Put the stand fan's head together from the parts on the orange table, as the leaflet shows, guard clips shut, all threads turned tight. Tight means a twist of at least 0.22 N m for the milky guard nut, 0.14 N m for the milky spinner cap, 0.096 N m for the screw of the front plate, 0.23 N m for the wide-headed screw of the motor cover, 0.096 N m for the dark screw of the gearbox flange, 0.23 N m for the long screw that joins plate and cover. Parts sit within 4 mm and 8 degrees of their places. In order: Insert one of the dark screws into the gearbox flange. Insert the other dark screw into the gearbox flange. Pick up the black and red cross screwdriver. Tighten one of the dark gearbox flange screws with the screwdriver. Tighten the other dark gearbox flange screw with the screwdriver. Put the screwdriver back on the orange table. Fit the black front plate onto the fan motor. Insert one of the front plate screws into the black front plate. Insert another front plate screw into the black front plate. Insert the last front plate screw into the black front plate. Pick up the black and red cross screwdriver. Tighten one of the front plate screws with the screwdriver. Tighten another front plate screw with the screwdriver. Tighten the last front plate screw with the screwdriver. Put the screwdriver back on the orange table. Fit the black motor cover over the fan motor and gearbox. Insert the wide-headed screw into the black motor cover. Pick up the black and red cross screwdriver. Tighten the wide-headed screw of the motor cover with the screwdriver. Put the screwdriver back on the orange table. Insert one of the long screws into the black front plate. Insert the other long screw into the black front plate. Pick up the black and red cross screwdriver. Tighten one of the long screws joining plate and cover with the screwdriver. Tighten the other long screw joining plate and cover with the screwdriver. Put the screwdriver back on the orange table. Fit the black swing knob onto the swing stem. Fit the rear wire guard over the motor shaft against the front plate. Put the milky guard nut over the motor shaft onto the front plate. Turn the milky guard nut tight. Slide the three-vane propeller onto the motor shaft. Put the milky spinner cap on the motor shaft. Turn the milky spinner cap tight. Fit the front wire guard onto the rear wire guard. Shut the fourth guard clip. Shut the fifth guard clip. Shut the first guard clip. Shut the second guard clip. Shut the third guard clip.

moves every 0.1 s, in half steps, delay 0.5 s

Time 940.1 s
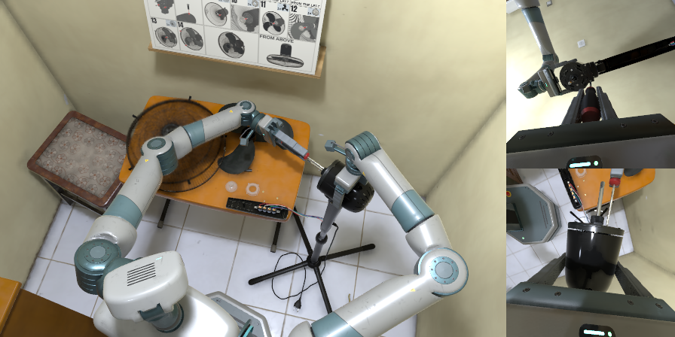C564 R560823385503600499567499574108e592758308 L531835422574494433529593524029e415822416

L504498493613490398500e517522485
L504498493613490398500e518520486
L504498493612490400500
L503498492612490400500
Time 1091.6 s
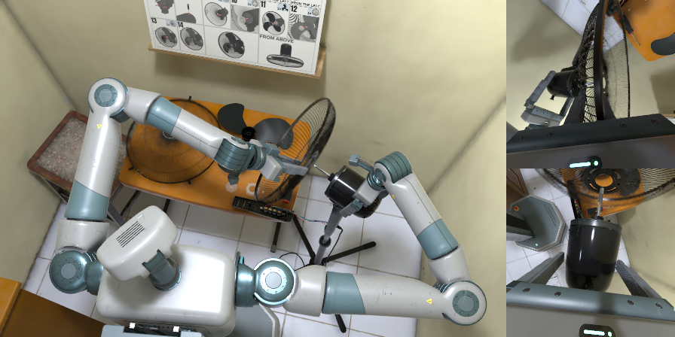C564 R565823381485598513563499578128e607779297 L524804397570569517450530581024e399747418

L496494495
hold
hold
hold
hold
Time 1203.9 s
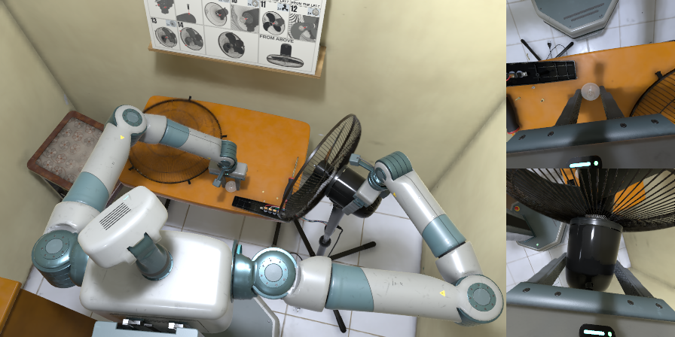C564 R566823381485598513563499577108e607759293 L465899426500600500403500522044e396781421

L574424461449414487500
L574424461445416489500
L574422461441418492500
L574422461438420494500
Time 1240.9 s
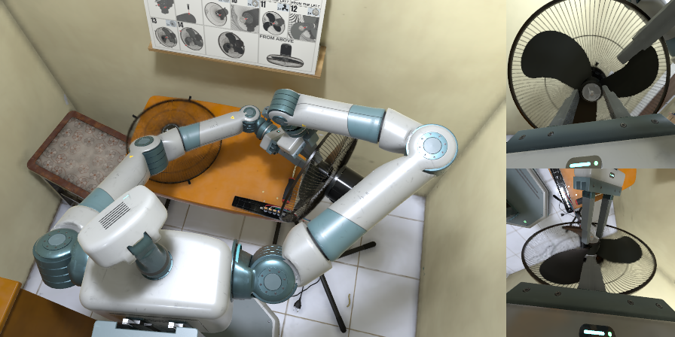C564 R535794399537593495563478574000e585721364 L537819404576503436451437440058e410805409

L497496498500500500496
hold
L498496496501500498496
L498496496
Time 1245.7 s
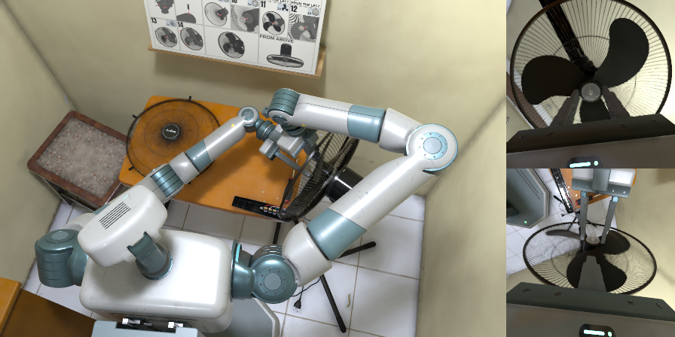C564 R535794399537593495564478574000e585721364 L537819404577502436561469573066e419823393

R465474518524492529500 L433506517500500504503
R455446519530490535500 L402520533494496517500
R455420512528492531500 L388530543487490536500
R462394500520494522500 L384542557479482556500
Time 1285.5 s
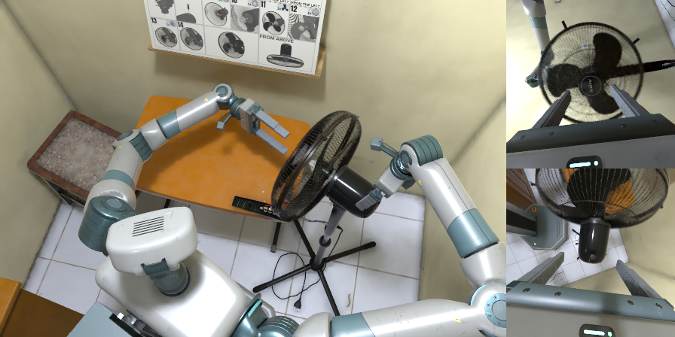C564 R571789373485598513566500575128e603726283 L514818424574502433499600502098e392821424

R472498537500492500500 L458498521500492500500 B499499485
R475498536501492498500 L462498519498494499500 B500499486
R477498533 L465498518498494499500 B500499488
R479498529500494500500e490494539 L469496516500494500500 B499499489
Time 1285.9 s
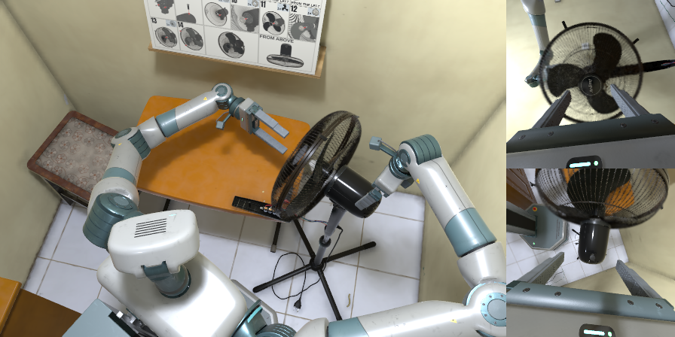C564 R571790374485598513566500575128e601726282 L514818424575502433499600502098e390820426

R481498526500494500500e490494534 L471498513500494500500 B499499490
R483498520 L474496512 B500499491
R484498518502496501500 L479498511500496500500 B500500493
R488500516 L485498509500496500500 B499500494
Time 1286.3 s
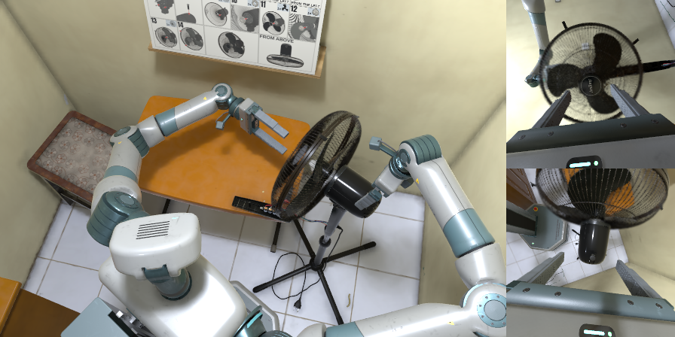C564 R571789374486598513565500576128e600725282 L514818425574502433499600501098e390819427

R490500513500498500500 L486500508 B499500495
R491498506500498500500 L486498503 B500500496
hold
hold
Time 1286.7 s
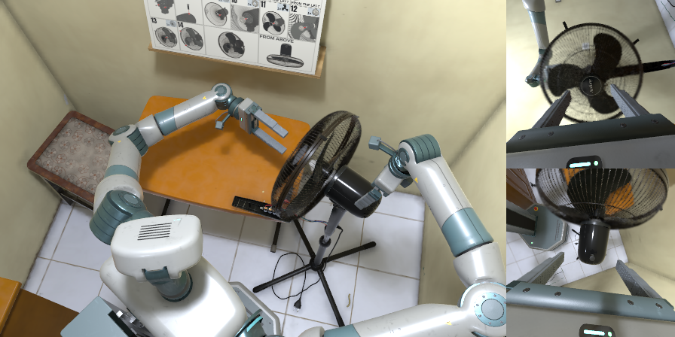C564 R570789375486598513565500576128e598724282 L514818425574502433499600502098e389818427

hold
R498498499
hold
hold
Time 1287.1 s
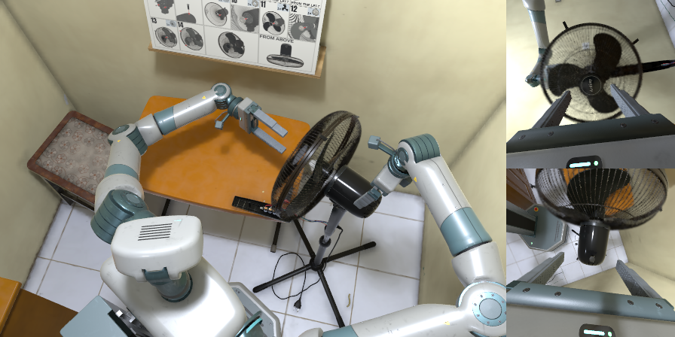C564 R570789375485598513565500576128e598724283 L513818425575502434499600502098e389818427

hold
R499498497
L499496497
Re498508503 Le505506503
Re498512503 Le504512505
R499496497e495516504 Le503516507
Re495518504 Le502520508
Re492522505 Le501524510
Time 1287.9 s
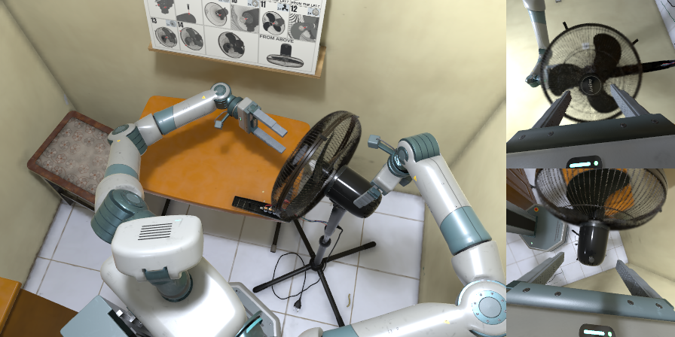C564 R570790375485598513565500576128e598724283 L513818425575502434499600501098e388818427

Re492524505 Le501528513
Re491528504 Le501530513
Re490530505 Le500532514
Re490532505 Le502534515
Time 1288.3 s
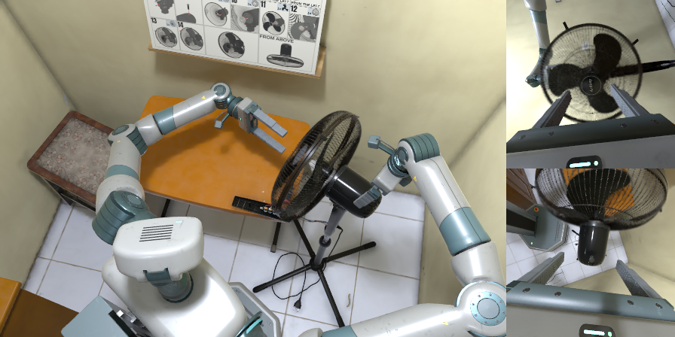C564 R570789375485598513565500576128e597726283 L513818425575502433499600502098e388820428

Re490534505 L499496497e502536515
Re489534507 Le505536515
Re489534507 Le505536515
Re487534509 Le505536515
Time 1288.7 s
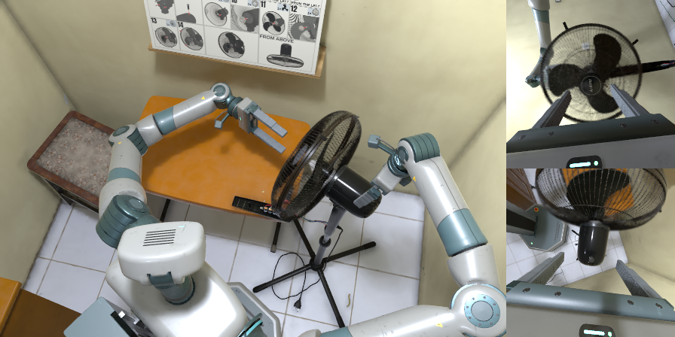C564 R570789375485598513565500576128e596730283 L513818425575502434499600502098e387824430

Re487534509 Le505536515
Re487534509 Le506536513
Re487532509 Le506534513
R499500497e487530509 L499498497e506530513
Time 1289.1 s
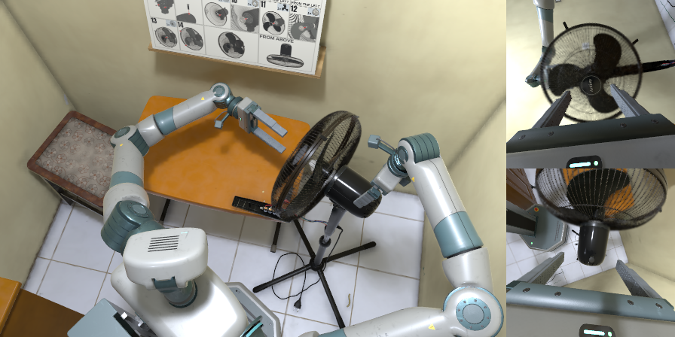C564 R570789375485598513565500576128e594735283 L513818425575502433499600502098e387830432

Re487528509 Le507528511
Re490524508 Le506524509
R499500497e492520509 Le507520507
Re493516507 Le506516506
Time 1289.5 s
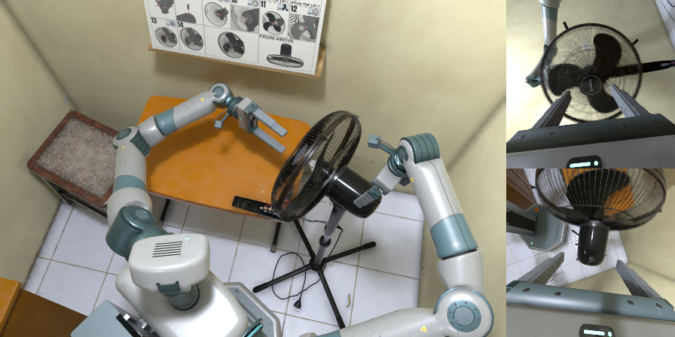C564 R570789375485598513565500576128e592740284 L513818425575502434499600502098e387835434

L499500497
hold
hold
hold
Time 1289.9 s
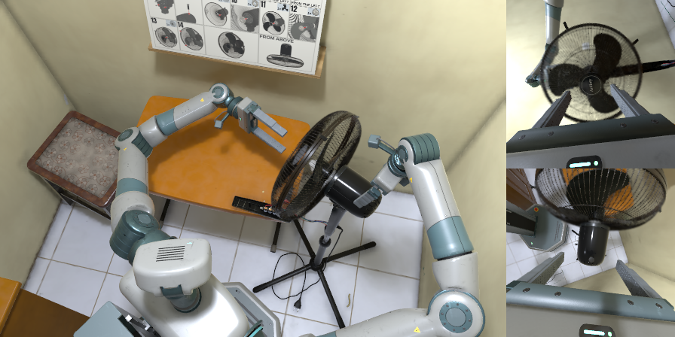C564 R570789375485598513565500576128e591743284 L513818425575502434499600501098e388839436

R496530502 L521530511500500493478
R492560509 L544562528501500487460
R489586514500498500500 L562588541501500479461
R487596518 L570598546502500478472
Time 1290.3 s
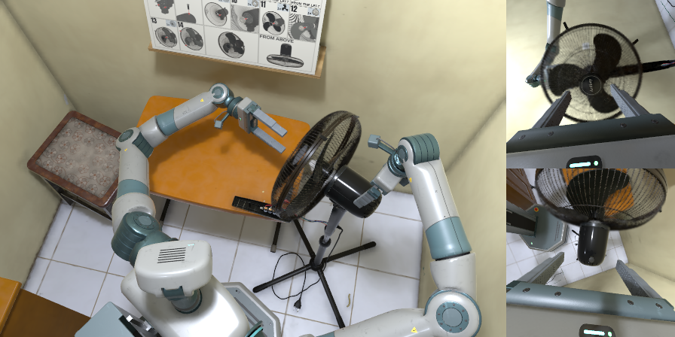C564 R570789375485598513565500576128e590744284 L513818425575502434499600502098e388840437

R486596515 L571600544500500477500
R484592514 L572600543502500478486
R486588510 L574600539501500479500
R486584510e510536514 L577600539503500480489
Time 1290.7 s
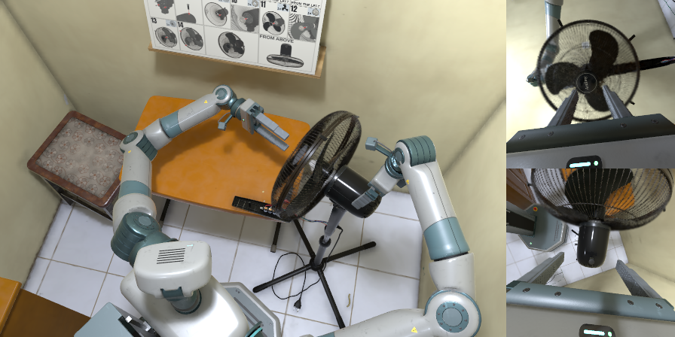C564 R569796377485598513565500576128e591748285 L518825429575498433505600502054e394845435

R489572507 L576596533502500482500
R490558505 L575590530501500484492
R492540502 L570578520501500487500
L565564510502498489500
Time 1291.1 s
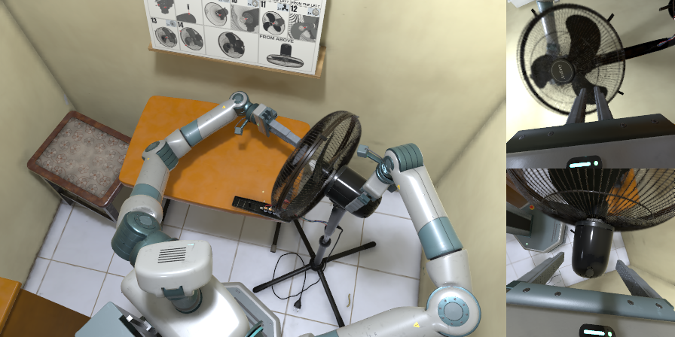C564 R567811380485598513565500576128e594754288 L529841437573488433518598502020e412855431

L560552502501498491500
L559536485
L560520469
L548508464
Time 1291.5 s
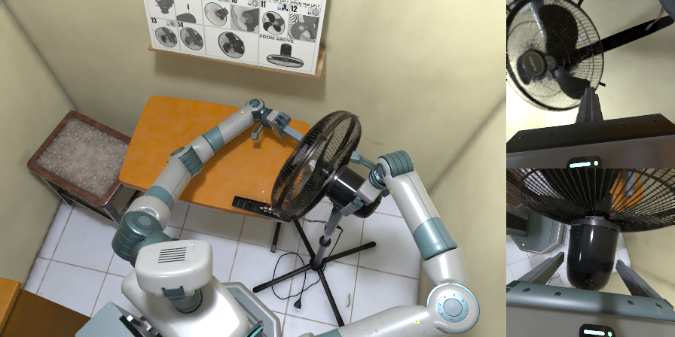C564 R565822381485598513565500576128e595758289 L541856442571481432527596502000e434856427

hold
L511498486
hold
hold
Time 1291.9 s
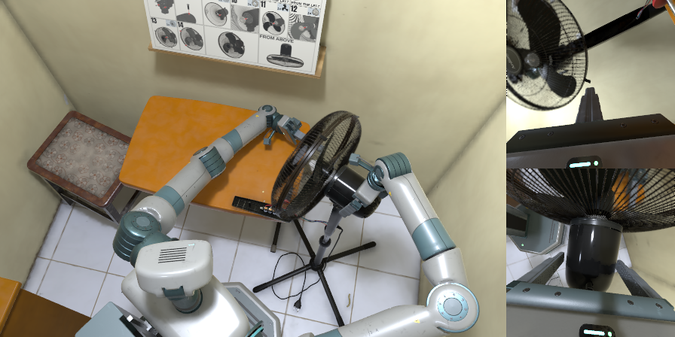C564 R565823381485598513565500576128e595759289 L551863441571478433531595502000e451851424

hold
L498496496501500498500
hold
R499500497
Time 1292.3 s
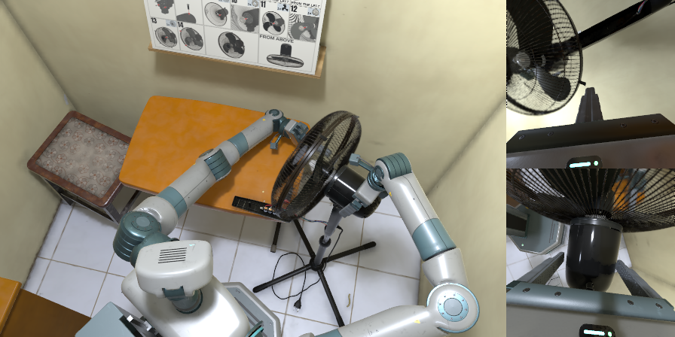C564 R565823381485598513565500576128e595759289 L555864438571478433531595502000e453852423

R503500495
hold
hold
R499498497
hold
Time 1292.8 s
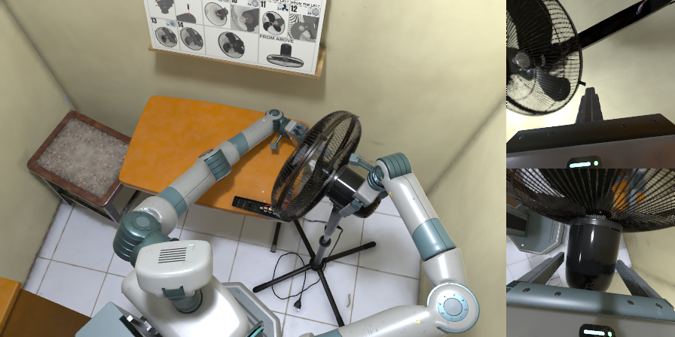C564 R565823381485598513565500576128e595759289 L555864438571478433531595503000e453851423

hold
R498498499501500498460
R498498499501500498460
R498498499500500500460
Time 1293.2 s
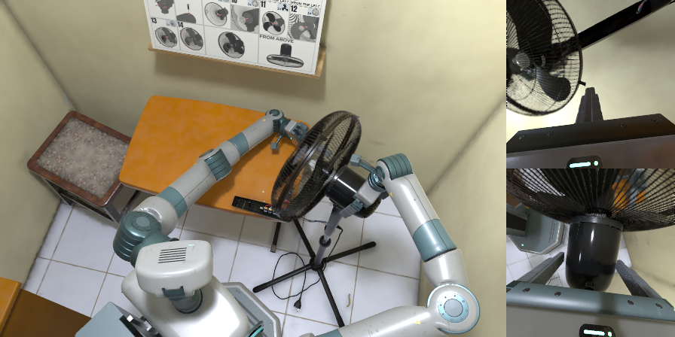C564 R566823381485598513565500576128e595759289 L555864438571478433532595503000e453851423

R497498498500498500490
R497498498500498500490
R497498498500500500490
hold
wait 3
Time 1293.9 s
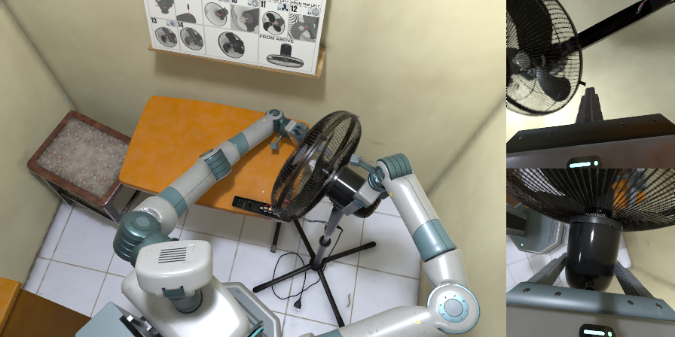C564 R566823381485598513565499576108e595759289 L555864438571478433532595503000e453851423

hold
L502490485
L507484474
L514484466499500502500
L517488468
L520490472
L518492476500500500500
L514490478
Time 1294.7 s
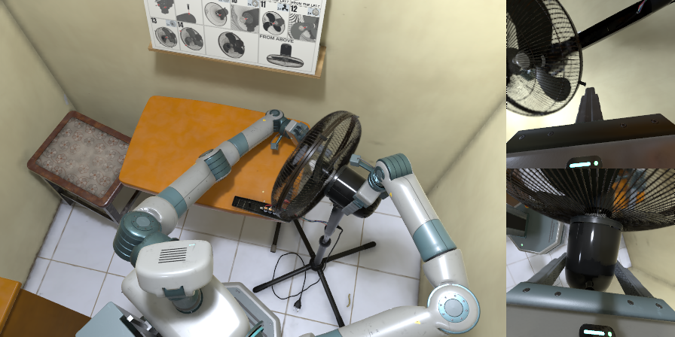C564 R566823381485598513565499576108e595759289 L556863437571478433531595503000e452853422

L508488479
L503484480
L497484482
L496486488
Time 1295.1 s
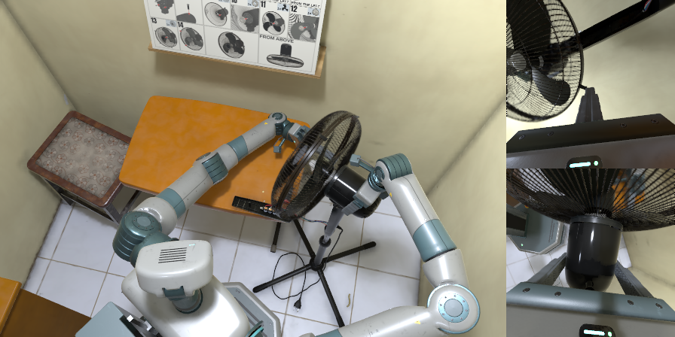C564 R566823381485598513565500576108e595759289 L559862433571479433531595502000e450856421

hold
hold
hold
hold
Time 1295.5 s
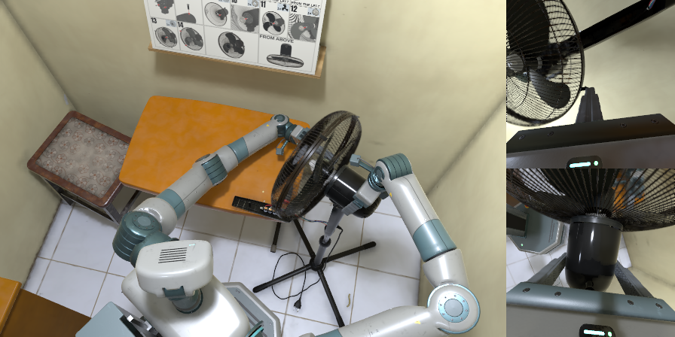C564 R566823381485598513565499576108e595759289 L560860430571479433531595502000e448857421

L496494495
L495490492
hold
hold
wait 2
